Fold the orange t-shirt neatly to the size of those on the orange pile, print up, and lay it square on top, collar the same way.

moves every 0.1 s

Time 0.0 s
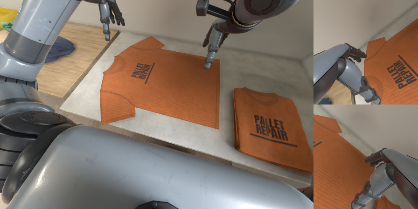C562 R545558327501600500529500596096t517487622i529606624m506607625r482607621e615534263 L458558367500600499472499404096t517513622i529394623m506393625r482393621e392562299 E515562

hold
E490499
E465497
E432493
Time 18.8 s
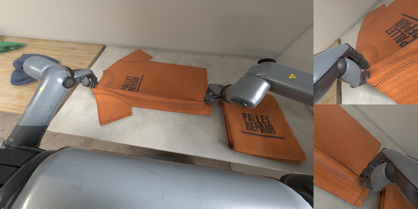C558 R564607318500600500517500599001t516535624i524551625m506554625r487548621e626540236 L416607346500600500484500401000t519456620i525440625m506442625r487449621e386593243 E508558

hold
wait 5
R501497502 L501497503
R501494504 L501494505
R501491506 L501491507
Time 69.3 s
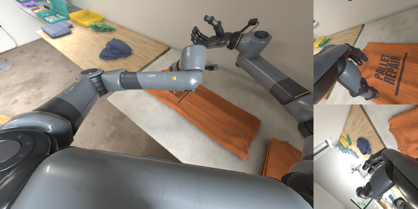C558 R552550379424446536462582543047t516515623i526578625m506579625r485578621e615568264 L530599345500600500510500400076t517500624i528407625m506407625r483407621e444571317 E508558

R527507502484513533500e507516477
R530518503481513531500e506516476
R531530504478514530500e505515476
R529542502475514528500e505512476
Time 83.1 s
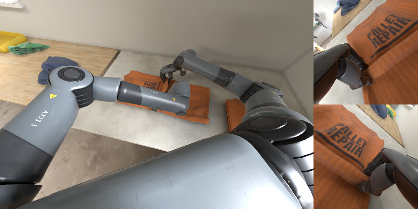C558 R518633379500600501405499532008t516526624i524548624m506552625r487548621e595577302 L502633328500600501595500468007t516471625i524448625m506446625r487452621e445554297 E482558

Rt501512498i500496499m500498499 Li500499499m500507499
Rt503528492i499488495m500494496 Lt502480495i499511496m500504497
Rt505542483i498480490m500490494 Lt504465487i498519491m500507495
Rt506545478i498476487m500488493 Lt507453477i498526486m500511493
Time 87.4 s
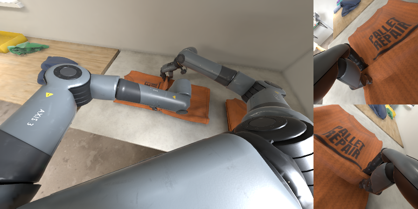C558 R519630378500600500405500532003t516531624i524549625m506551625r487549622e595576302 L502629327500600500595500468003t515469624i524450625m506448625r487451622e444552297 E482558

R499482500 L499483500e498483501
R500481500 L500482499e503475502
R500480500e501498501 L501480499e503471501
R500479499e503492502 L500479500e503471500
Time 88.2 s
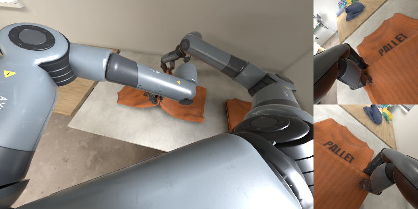C558 R519611379500600500405500532003t516531624i524549625m506551625r487549622e597569303 L502611327500600500595500468003t515469624i524450625m506448625r487451622e445531296 E482558

R500479500 L500480499e502476495
R500481500 L500481499e502479495
R500482499 L500482500e502481495
R500484499 L500484500e502483495
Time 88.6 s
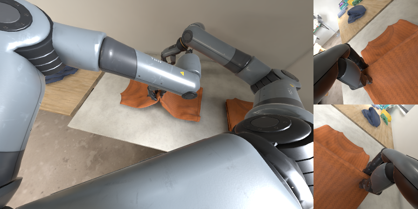C558 R518604378500600500405500532003t516531624i524549625m506551625r487549622e598566304 L502604327500600500595500468003t515469624i524450625m506448625r487451622e446522294 E482558

R500486500 L500486500e502484495
R500490500 L500489500e501490497
R500492500 L500492500
R500495500 L499495500
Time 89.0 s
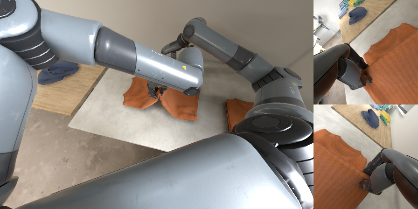C558 R519599378500600500405500532003t516531624i524549625m506551625r487549622e598564305 L502599327500600500595500468003t515469624i524450625m506448625r487451622e446518293 E482558

hold
L500500499
hold
hold
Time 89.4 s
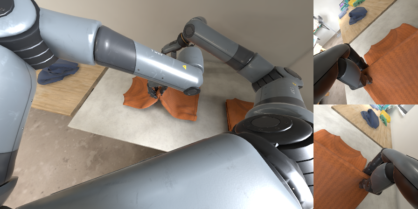C558 R519599378500600500405500532003t516531624i524549625m506551625r487549622e598564305 L502599327500600500595500468003t515469624i524450625m506448625r487451622e446518293 E482558

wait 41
L500499500
R500496500 L500496500
R500490500e500492500 L500491500e500490500
R500484500e500484500 L500485500e500483500
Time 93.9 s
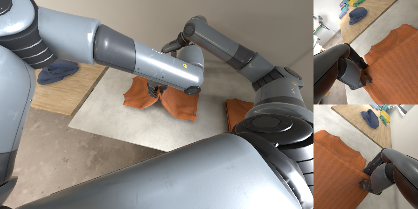C559 R519598378499600500405500532003t516531624i524549625m506551625r487549622e598564305 L502598327500600500595500468003t515469624i524450625m506448625r487451622e446517292 E482558

R499479499e500479500 L500479499e500479500
R500476499e500478500 L500475499e499478499
R500473500e500477501 L499474500e499476499
R500476500e500478500 L499477500e499478500
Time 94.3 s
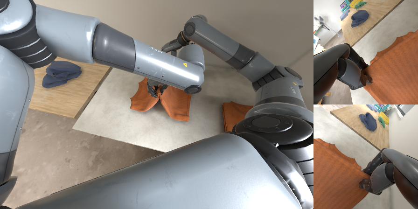C558 R519597379499600500405499532003t516531624i524549625m506551625r487549622e598563305 L502597327500600500595500468003t515469624i524450625m506448625r487451622e446517292 E482558

R500478499e500478500 L500478499e500478500
R500478499e500478500 L500478499e500478500
R500478500e500479500 L500478499e500478500
R500478500e500479500 L500478500e500479500
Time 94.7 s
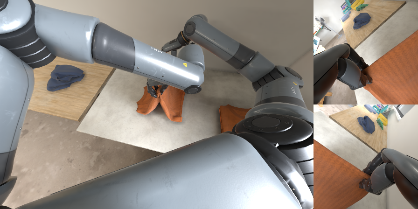C558 R519597378499600500405499532003t516531624i524549625m506551625r487549622e598563305 L502597327500600500595500468003t515469624i524450625m506448625r487451622e446517292 E482558

R499478500e500479500 L500478500e500479500
R499480500e500479500 L500480500e500480500
R500481499e500480500 L500480500e500480500
R500481499e500480500 L500480500e500480500
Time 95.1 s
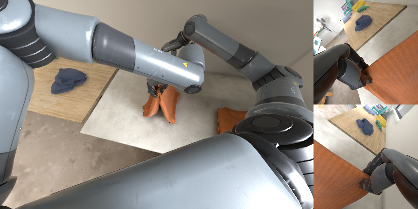C558 R518597378500600500405500532003t516531624i524549625m506551625r487549622e598563305 L502597327500600500595500468003t515469624i524450625m506448625r487451622e446517292 E482558

R500479500e500480500 L500479499e500479500
R500479500e500479500 L500480499e500479500
R500478500e500479500 L500479500e500479500
R500479499e500479500 L500479500e500479500
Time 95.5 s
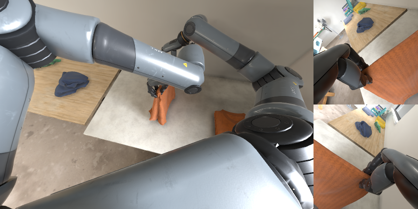C558 R519597378500600500405500532003t516531624i524549625m506551625r487549622e598563305 L502597327500600500595500468003t515469624i524450625m506448625r487451622e446517292 E482558

R500481500e500480500 L500481499e500480500
R500487500e500483499 L500487499e501483501
R500493500e500491499 L500494500
hold
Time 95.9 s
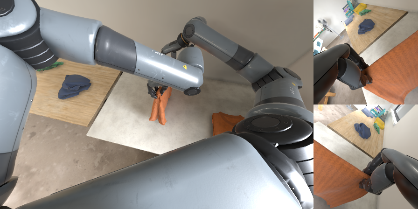C558 R519599379500600500405500532003t516531624i524549625m506551625r487549622e598564305 L502599327500600500595500468003t515469624i524450625m506448625r487451622e446517293 E482558

hold
L499498500
hold
hold
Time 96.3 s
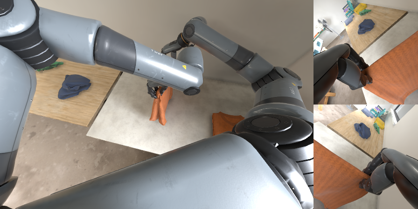C558 R519599378499600500405500532003t516531624i524549625m506551625r487549622e598564305 L501599327500600500595500468003t515469624i524450625m506448625r487451622e446517292 E482558

R500495499 L500495499e501495498
R500491499 L500492499e503489496
R500487500 L500488500e504483493
R500485499 L500485500e503484493
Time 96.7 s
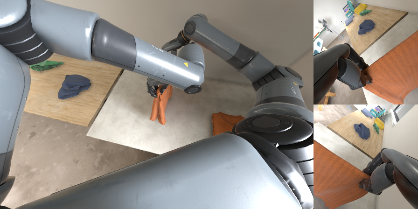C558 R519596379499600500405499532003t516531624i524549625m506551625r487549622e598563305 L501596327500600500595500468003t515469624i524450625m506448625r487451622e447513291 E482558

R500483499 L500482499e503483492
R500481499 L500480499e504480490
R500480500 L500480499e502483491
R500480500 L500480499e499488494
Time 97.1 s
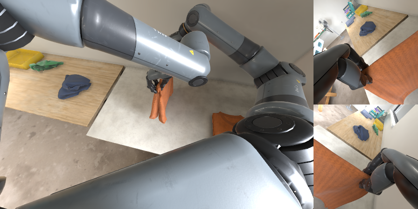C558 R519589378500600500405499532003t516531624i524549625m506551625r487549622e598560306 L502589327500600500595500468003t515469624i524450625m506448625r487451622e448506287 E482558

R500482500 L500482500e498491495
R500483500 L500484500e502488493
R500487500 L500487500e504487491
R500489499 L500490500e504489492
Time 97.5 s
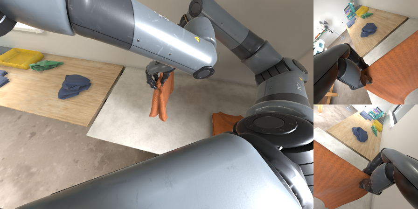C558 R519581379499600500405499532003t516531624i524549625m506551625r487549622e597558307 L502581327500600500595500468003t515469624i524450625m506448625r487451622e449501284 E482558

L500494499e502494496
Le500498499
hold
hold
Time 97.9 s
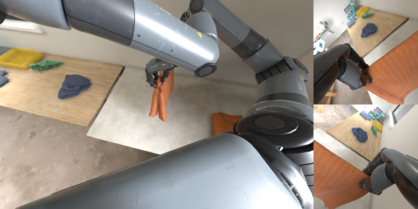C558 R519580378499600500405499532003t516531624i524549625m506551625r487549622e597557307 L502580327500600500595500468003t515469624i524450625m506448625r487451622e449500283 E482558

hold
hold
hold
hold
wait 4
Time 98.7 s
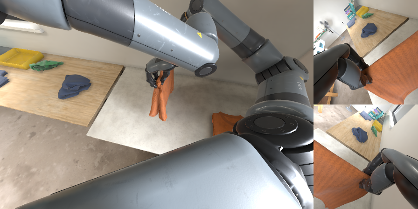C558 R519580378499600500405499532003t516531624i524549625m506551625r487549622e597557307 L502580327500600500595500468003t515469624i524450625m506448625r487451622e449500283 E482558

B495500500
B484500500
B468500500
B455500500
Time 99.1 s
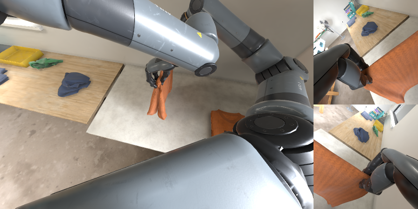C559 R519581378500600499405500532003t516531624i524549625m506551625r487549622e597557306 L502580326500600499595499468003t515469624i524450625m506448625r487451622e449500282 E482558

B447500500
B444500500
B445500500
B454500500
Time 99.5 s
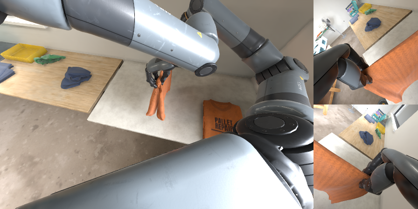C558 R518579379499600501405499532003t516531624i524549625m506551625r487549622e596558312 L502579328500600501595500468003t515469624i524450625m506448625r487451622e448500288 E482558

B467500500
B484500500
B496500498
B501500490
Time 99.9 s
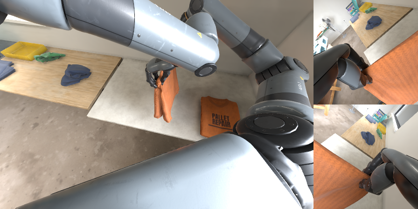C558 R519580379499600500405499532003t516531624i524549625m506551625r487549622e597558308 L502580327500600501595500468003t515469624i524450625m506448625r487451622e449500284 E482558

B501500478
R501499499 L501499499 B500500466
R504497497 B500500456
L504499497500501501500 B499500448
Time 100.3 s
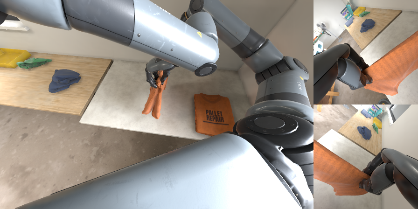C558 R519580378500600500405500532003t516531624i524549625m506551625r487549622e597557307 L502580327500600500595500468003t516468624i524450625m506448625r487451622e449500283 E482558

R502499499 B500500440
L500500501 B500500434
R500500500 B500500427
R501500500 B500500423
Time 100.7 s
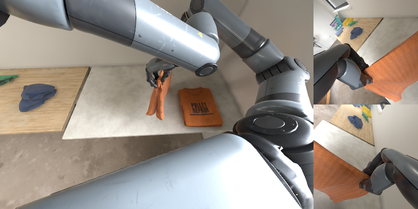C559 R519580378500600500405500532003t515531624i524549625m506551625r487550622e595557309 L502580327500600500595500468003t516468624i524450625m506448625r487451622e448500281 E482558

L502499498 B500500419
Lt506456477 B500500418
B500500419
B500500421
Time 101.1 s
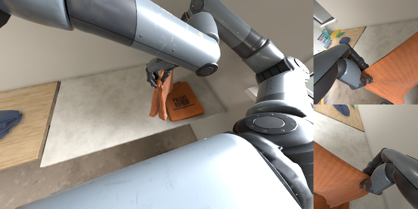C558 R519580378499600500405499532003t514531624i524549625m506551625r487550622e594557310 L502580327500600500595500468003t517468624i524449625m506448625r487451622e447500282 E482558

B500500423
R499499499 B500500427
B500500432
B500500439
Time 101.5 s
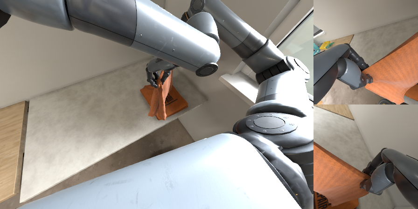C558 R519580378499600500405499532003t514531624i524549624m506551625r487550622e595557309 L502580327500600500595500468003t517468624i524449625m506448625r487451621e448500282 E482558

B500500448
R498499499 L498499499 B500500458
B500500468
R497499500 L497500499500500499500 B500500478
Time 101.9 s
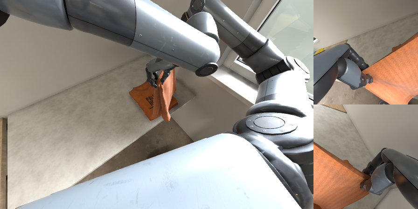C558 R519580378499600500405499532002t513531623i524549624m506551625r487550622e597557307 L502580327499600500595500468003t517468624i524449625m506448625r487452621e449500283 E482558

R497500500 B500500488
L498500500
R498500500
hold
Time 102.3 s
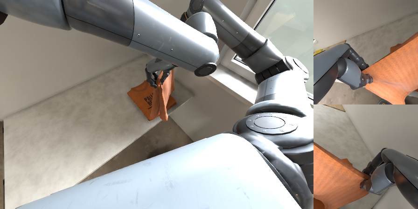C558 R519580378499600500405499532002t513531623i524549624m506551625r487550622e597558307 L502580327500600500595500468003t517468624i524449625m506448625r487452621e449500283 E482558

hold
hold
hold
hold
